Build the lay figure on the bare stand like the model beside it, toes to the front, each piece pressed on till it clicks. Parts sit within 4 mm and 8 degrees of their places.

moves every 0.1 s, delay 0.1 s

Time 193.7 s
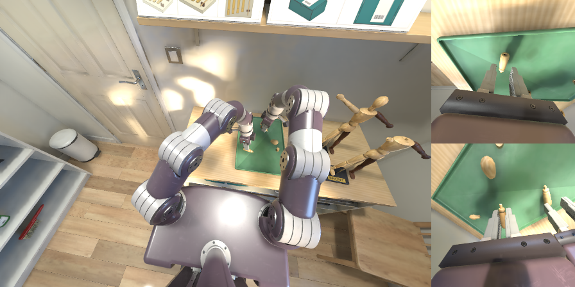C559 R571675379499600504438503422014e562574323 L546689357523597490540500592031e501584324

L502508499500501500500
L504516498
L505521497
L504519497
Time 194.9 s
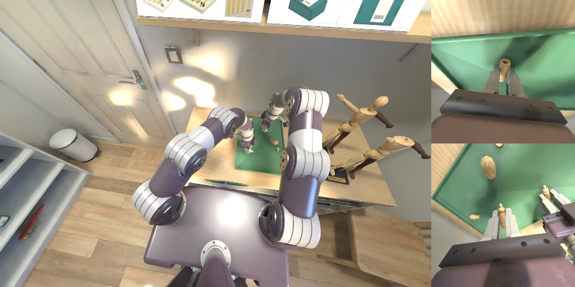C559 R571675379499600504438503422014e562574323 L548700356522597490541500591019e504593325

hold
R500499499 L499497499
R504500496501502503500 L499488499
R509502493501504507500 L498478500501500500500
R511505487501505510500 L497475504504502501500
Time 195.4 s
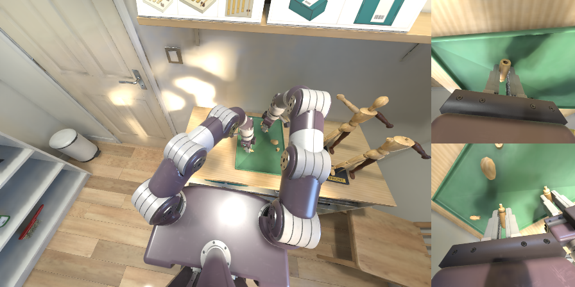C559 R573676378496600505436501423014e563573323 L548697356523597490541500591019e504591324

R508508482500505512500 L497480509507504502500
R504510478500504514500 L497487517514507502500
R500511477499503515500 L498490526521510502500
R497508480500503513500 L503490532527515500500
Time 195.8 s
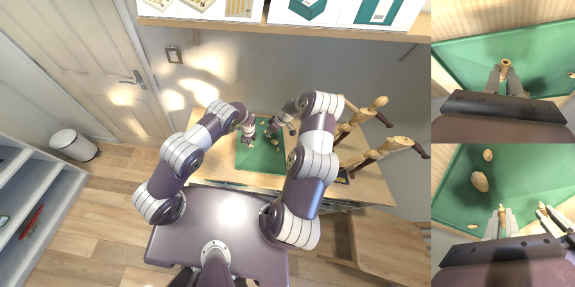C559 R575679371478597506432489427014e571574321 L547690362520598503548488587019e503584322

R494506484500503511500 L507487534531519498500
R492501493501502508500 L511484531531521495500
R490497501501501505500 L514482525528522493500
R490494505 L514479522526521491500
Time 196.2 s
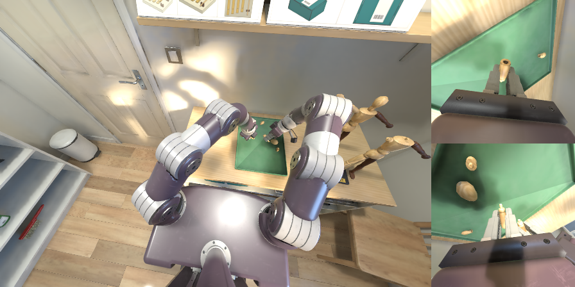C559 R573681367465593508432480430014e576575320 L551684375530589535567454559019e502581320

R492494506 L513477519525520491500
R495495504 L513479512522519491500
L514481505518517491500
L512485499512514492500
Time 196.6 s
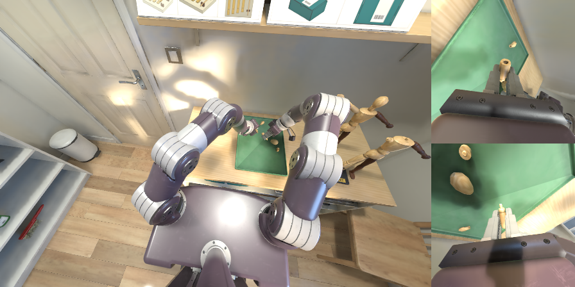C559 R571680369464593508432479430014e575575320 L558676382552570549571433520019e500580320

L508490496507510494500
L504494497503506496500
hold
L499499499500500500500
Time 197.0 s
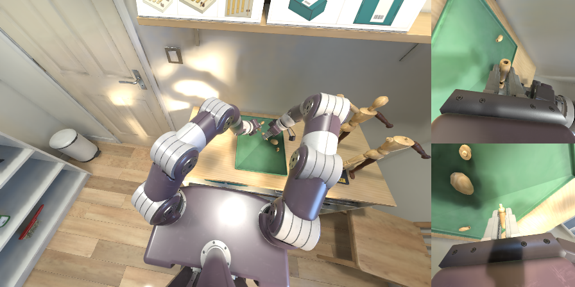C559 R571680369464593508432479430014e575575320 L561672381563561548568426505019e498580321

hold
hold
hold
R497498500
R495497501499500499500
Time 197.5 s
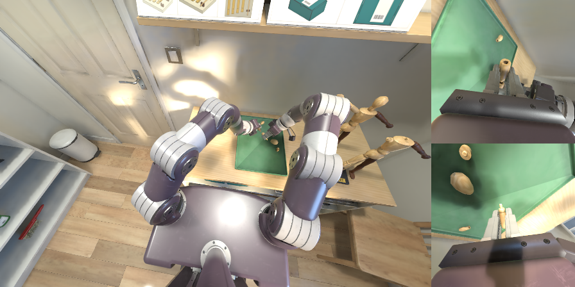C559 R571680369464593508432479430014e575575320 L561672381563561548568427505019e498580321

R495496501
R495496501499500499500
R495496501
R496497502
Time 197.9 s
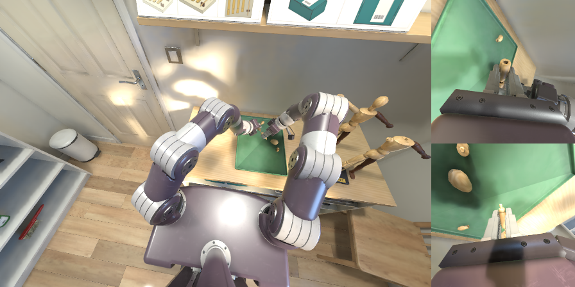C559 R569679370465593507432479430014e573575320 L561672381563561548568427505019e498580321

R497497502
R496497502
R496497502
R496497502
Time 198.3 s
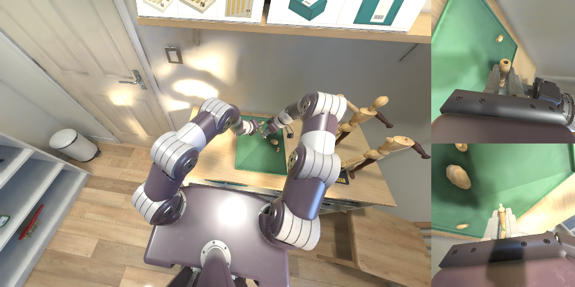C559 R568678371465593506432479430014e572574321 L561672381563561548568427505019e498580321

hold
hold
hold
R497498501 L501501498500501500500
R495496503501500501500 L502502496499501500500
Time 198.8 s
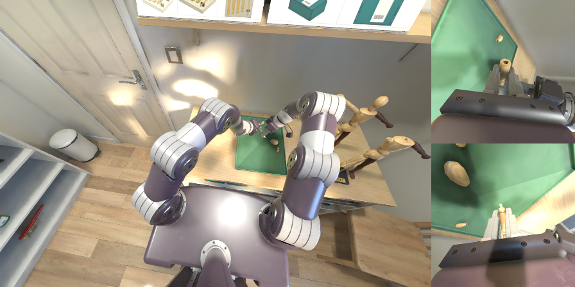C559 R567677372465593506432479430014e572574321 L561672381563561548568427505019e498580321

R494495505502500502500 L503503495499502499500
R494494505 L504504494
hold
L504504493498502500500
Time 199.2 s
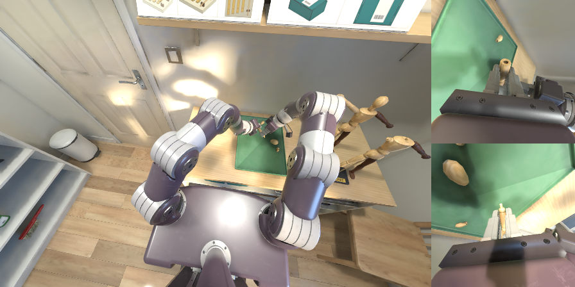C559 R567677372465593506431479430014e572575321 L561673381563561548567426505019e498580321

R497496503 L503502495499502500500
R498497501501499500500 L501501496500501500500
R499498500 L500501497
L500500497
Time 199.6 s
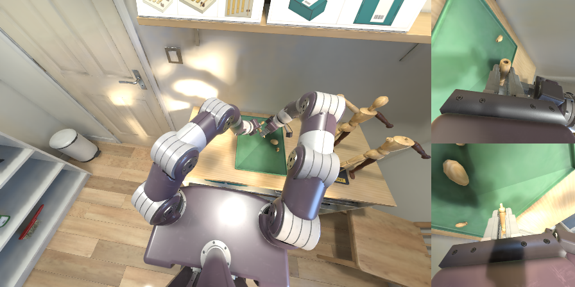C559 R567677372465593506432479430014e572575321 L561673381563561548567426505019e498580321

R498498501
hold
hold
R499499499 L499499499
R500500498500500500500 L498498500500500500500
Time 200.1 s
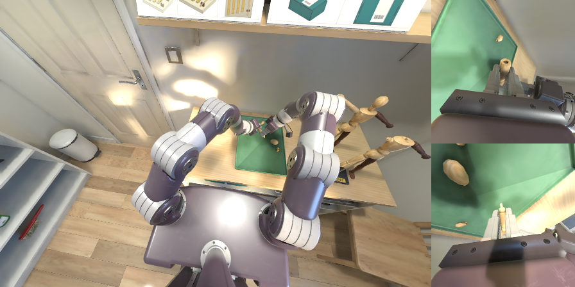C559 R567677372465593507432479430014e572575321 L561673381563561548568426505019e498580321

L498497500
hold
hold
hold
R500501498500500499512
